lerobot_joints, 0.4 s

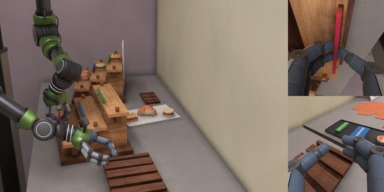R joints 1 -23 80 144 -26 -50, 460 -255 142, 87 -43 -26, -45 -90 0, 21, tips 0 -20 145, 12 18 147, -12 19 147. L joints -53 -15 100 31 -104 87, 177 37 115, -2 29 -96, -90 -43 -11, 0, tips 0 9 144, 12 -8 146, -12 -8 146. Torso joints 816. Base. Camera 746 -1242 753, -16 92 -37, 99 17 0
{"right_j1.pos": 0.7, "right_j2.pos": -22.9, "right_j3.pos": 79.8, "right_j4.pos": 144.0, "right_j5.pos": -26.0, "right_j6.pos": -50.0, "right_grip.pos": 16, "right_thumb_x.pos": 0.0, "right_thumb_y.pos": -19.5, "right_thumb_z.pos": 145.3, "right_index_x.pos": 11.5, "right_index_y.pos": 18.0, "right_index_z.pos": 146.9, "right_middle_x.pos": -11.5, "right_middle_y.pos": 18.5, "right_middle_z.pos": 146.6, "left_j1.pos": -52.9, "left_j2.pos": -15.4, "left_j3.pos": 99.9, "left_j4.pos": 31.4, "left_j5.pos": -103.8, "left_j6.pos": 87.2, "left_grip.pos": 0, "left_thumb_x.pos": 0.0, "left_thumb_y.pos": 8.7, "left_thumb_z.pos": 144.4, "left_index_x.pos": 11.5, "left_index_y.pos": -8.4, "left_index_z.pos": 146.1, "left_middle_x.pos": -11.5, "left_middle_y.pos": -8.2, "left_middle_z.pos": 146.4, "t1.pos": 815.7, "forward.pos": 0.0, "left.pos": 0.0, "turn_left.pos": 0.0}

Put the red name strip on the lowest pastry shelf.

{"right_j1.pos": 0.7, "right_j2.pos": -22.9, "right_j3.pos": 79.8, "right_j4.pos": 144.0, "right_j5.pos": -26.0, "right_j6.pos": -50.0, "right_grip.pos": 16, "right_thumb_x.pos": 0.0, "right_thumb_y.pos": -19.6, "right_thumb_z.pos": 145.2, "right_index_x.pos": 11.5, "right_index_y.pos": 18.6, "right_index_z.pos": 146.4, "right_middle_x.pos": -11.5, "right_middle_y.pos": 18.3, "right_middle_z.pos": 146.6, "left_j1.pos": -52.9, "left_j2.pos": -15.8, "left_j3.pos": 100.3, "left_j4.pos": 31.3, "left_j5.pos": -102.2, "left_j6.pos": 86.3, "left_grip.pos": 0, "left_thumb_x.pos": 0.0, "left_thumb_y.pos": -9.6, "left_thumb_z.pos": 135.3, "left_index_x.pos": 11.5, "left_index_y.pos": 8.4, "left_index_z.pos": 137.2, "left_middle_x.pos": -11.5, "left_middle_y.pos": 10.6, "left_middle_z.pos": 136.6, "t1.pos": 815.7, "forward.pos": -0.1, "left.pos": -0.3, "turn_left.pos": 0.0}
